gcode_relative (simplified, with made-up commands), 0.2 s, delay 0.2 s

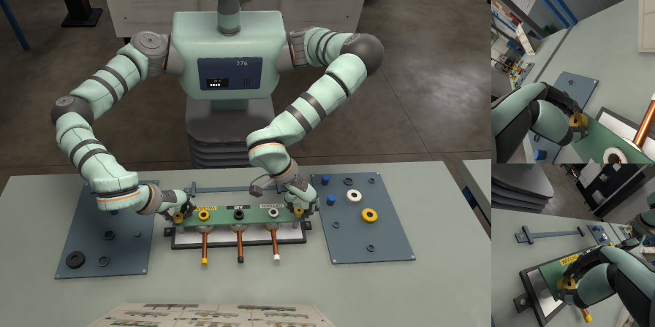R 550 -144 89, 0 0 -100, -40 92 0, 17, tips 13 24 104, 21 53 105, 5 54 105. L 554 144 89, 0 0 -100, -35 -94 0, 18, tips 12 -24 104, 20 -53 105, 6 -55 105. Base. Camera 988 -31 771, -65 7 -75, 7 100 2

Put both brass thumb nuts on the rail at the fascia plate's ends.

T1 G91 G1 X0.4 Y0.0 Z-1.5 A0.0 B0.0 C0.0 S2.5
T2 G91 G1 X-0.3 Y-0.1 Z-2.8 A0.0 B0.0 C0.0 S2.4
